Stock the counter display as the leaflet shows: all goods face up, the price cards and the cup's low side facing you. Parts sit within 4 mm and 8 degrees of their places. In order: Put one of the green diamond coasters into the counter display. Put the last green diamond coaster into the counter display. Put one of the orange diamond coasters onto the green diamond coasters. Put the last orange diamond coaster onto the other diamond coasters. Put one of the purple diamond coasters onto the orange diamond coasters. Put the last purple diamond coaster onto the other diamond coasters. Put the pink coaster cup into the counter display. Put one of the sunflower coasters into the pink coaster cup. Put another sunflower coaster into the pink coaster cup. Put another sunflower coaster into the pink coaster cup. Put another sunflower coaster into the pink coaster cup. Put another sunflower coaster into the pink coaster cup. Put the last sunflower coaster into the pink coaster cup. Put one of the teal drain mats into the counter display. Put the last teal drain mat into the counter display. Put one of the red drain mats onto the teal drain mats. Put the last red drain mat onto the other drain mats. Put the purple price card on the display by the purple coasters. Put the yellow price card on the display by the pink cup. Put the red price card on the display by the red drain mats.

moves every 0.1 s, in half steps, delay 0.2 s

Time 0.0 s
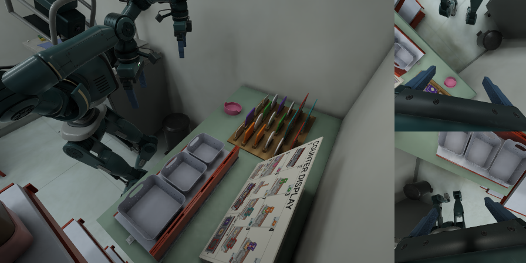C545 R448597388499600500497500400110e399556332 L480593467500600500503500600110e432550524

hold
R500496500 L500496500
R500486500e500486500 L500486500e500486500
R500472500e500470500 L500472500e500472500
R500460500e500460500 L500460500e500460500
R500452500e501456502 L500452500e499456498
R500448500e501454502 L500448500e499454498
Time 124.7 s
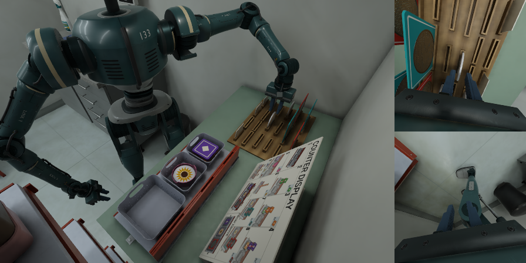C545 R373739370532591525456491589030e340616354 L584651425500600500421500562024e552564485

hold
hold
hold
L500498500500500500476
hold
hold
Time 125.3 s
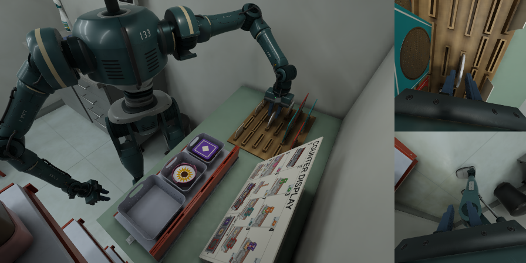C545 R373739370532591525456491589030e340616354 L584655425500600499421500562024e553564484

hold
hold
hold
L500484500
L500456500
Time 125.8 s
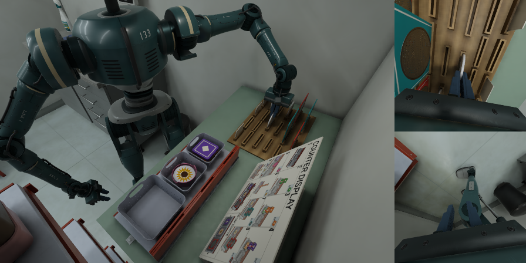C545 R373739370532591525456491589030e340616354 L584655425500600499421500562004e553564485

L497424499
L496404500501498502500e483500530
L481406490500492504500
L457426471500482511500
L433454457499474515500
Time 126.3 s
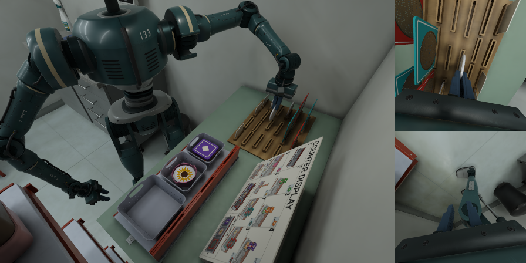C545 R373739370532591525456491589030e340616354 L584638425500600499421500561004e549563490

L420484447497470516500
L418504446498466518500
L418508446498466518500
L417508444498466518500
L415508444498466518500
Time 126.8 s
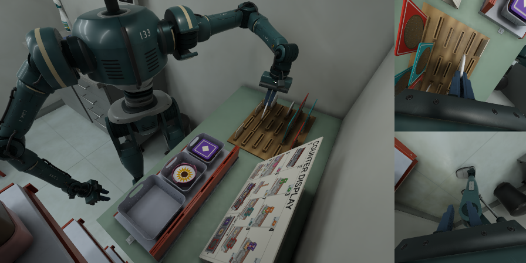C545 R373739371532591525456491589030e340616354 L565631413487599496408489538004e552564486

L417506444496466518500
L417506444496466518500
L419506445496466518500
L419506445496466518500
L419506445496466518500
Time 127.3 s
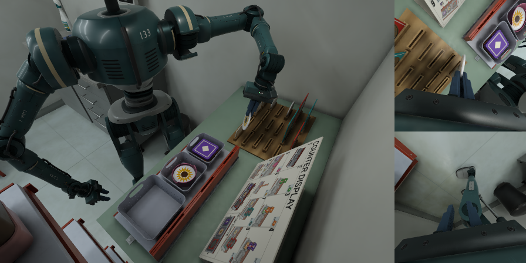C545 R373739370532591525456491589030e340616354 L543633398473596488404474509004e557565478

L419506445496468518500
L422506446496468518500
L424506445496468518500
L422504446495466521500e514508452
L422504446495466521500e512510453
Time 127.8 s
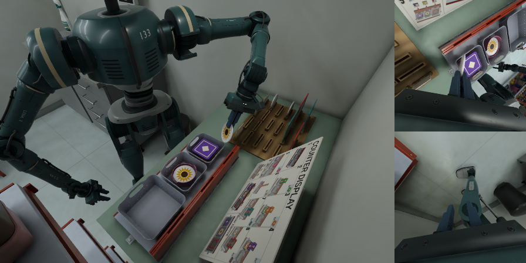C545 R373739370532591525456491589030e340616354 L522634383463590476411459482004e561569467

L426504445494468519500e510518447
L425506447494468519500e509520443
L426504446495468521500e506524442
L426504446495468521500e502530437
L429504448494468519500
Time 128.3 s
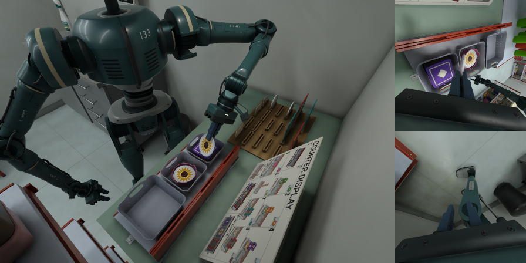C545 R373739370532591525456491589030e340616354 L501636369457581461429443459004e563574452

L432504449494468519500
L441504456496472517500
L455502466497480514500
L473500478497486510500
hold
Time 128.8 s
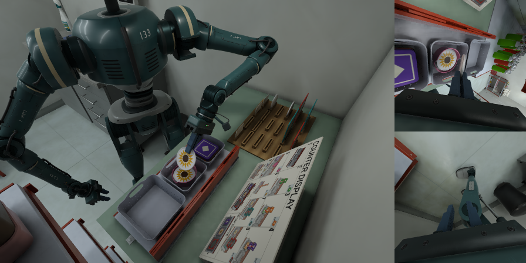C545 R373739370532591525456491589030e340616354 L483637356456572447452431446004e561585437

L499500498500498500500
hold
hold
L500520500
L501540502
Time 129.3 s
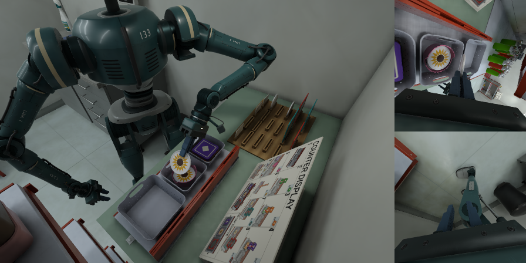C545 R373739370532591525456491589030e340616354 L481637354456571444457429444004e560587436

L501550502503500501500
L503550501e494514496
L500544500
L500536500
L501520502
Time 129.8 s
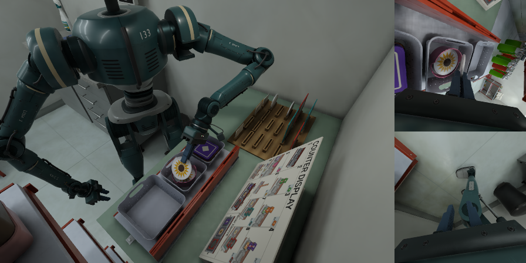C545 R373739371532591525456491589030e340616354 L481648354456571445457429444004e559591436

hold
L501502502502500499500
L500502500
hold
L500502500502502499510
hold
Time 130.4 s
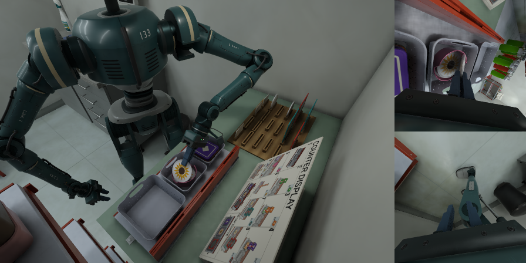C545 R373739370532591525456491589030e340616354 L481651355456571445457429444004e559593436

L500502500500500500500
hold
L504496505
L528482534
L549466561
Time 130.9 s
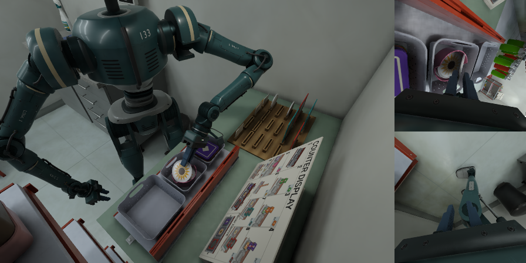C545 R373739370532591525456491589030e340616354 L481651355456571445457430444014e559592436

L542444555
L522432530
L508452510e506464515
Le503484501
hold
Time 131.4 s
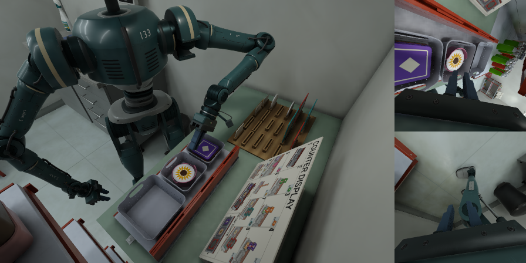C545 R373739370532591525456491589030e340616354 L490638365456571445457430444014e562580451

hold
L487514483508500493500
L472532466518500487500
L460544451525500482500
L456550446526500479500
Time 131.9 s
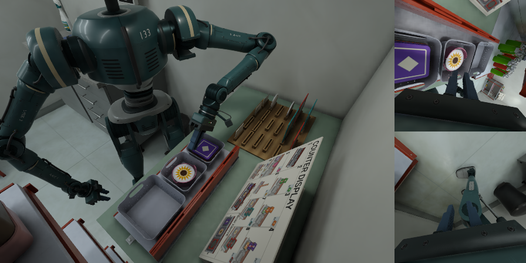C545 R373739371532591525456491589030e340616354 L487641362459576450453435440014e562583442

L455554449526500477500e456530365
L460556455525498480500e449524382
L476554471517498487500e462520429
L491548488
L499532498501500497500
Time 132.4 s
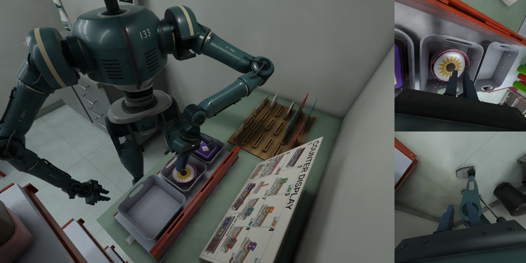C545 R373740370532591525456491589030e340616354 L477656350473591468444459428014e552591412

L501516502
L500506500
L502504499
L504504499
L505502496
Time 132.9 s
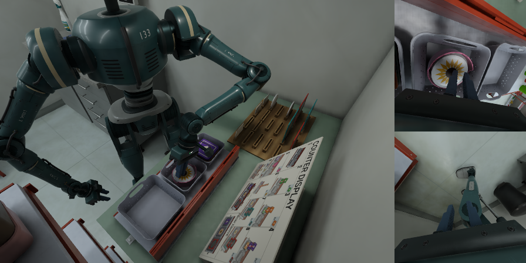C545 R373739370532591525456491589030e340616354 L476660350474591469444460428013e550593411

L503496497
L503482501
L507446508
L511420513
L508438510
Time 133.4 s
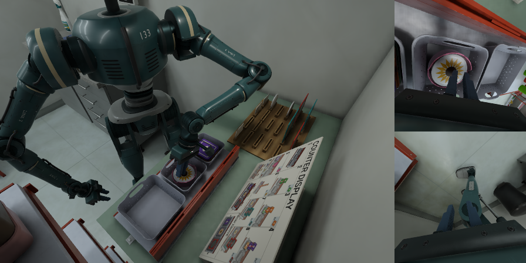C545 R373739370532591525456491589030e340616354 L477655350474592469444460428014e552591412

hold
L500498500
hold
L503500503500502500510
L525498516499508498500e515484524
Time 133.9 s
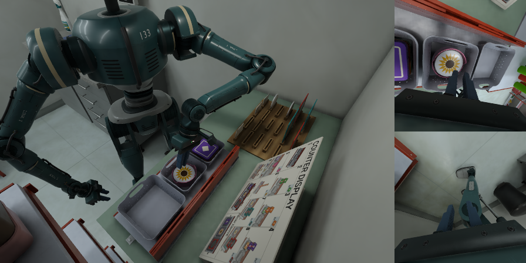C545 R373739370532591525456491589030e340616354 L479647351474591469444460428014e554587413

L549494535500516496500e529470549
L573492552502524493500e537464576
L585492562501530491500e537458593
L590490564501532491500
L590490564501530491500
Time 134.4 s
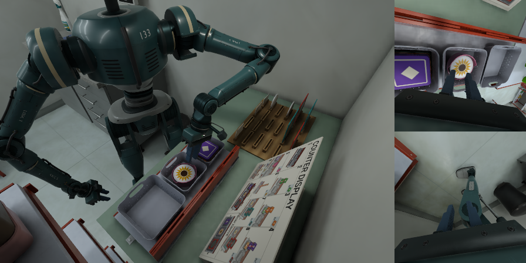C545 R373739370532591525456491589030e340616354 L493646361474593473431463438024e561580428

L590490564503530490500
L590490564503532490500
L590490564503532490500
L591492566503530490500
L590490564501530491500
